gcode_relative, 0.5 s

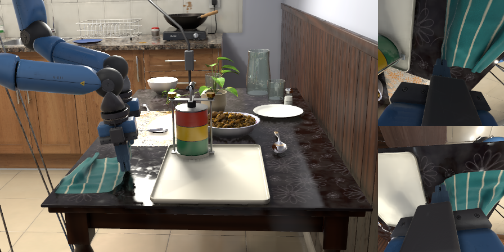R 455 -147 70, 12 0 -99, -99 -12 -12, 2. L 427 60 69, 12 0 -99, -99 -12 -12, 2. Base. Camera 707 -1274 525, -7 95 -29, 100 6 -3

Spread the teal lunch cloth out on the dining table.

T1 G91 G1 X36.4 Y-1.2 Z99.0 A-0.3 B2.6 C-3.2 S0.0
T2 G91 G1 X48.0 Y-2.9 Z99.1 A-0.1 B2.9 C-2.7 S0.0
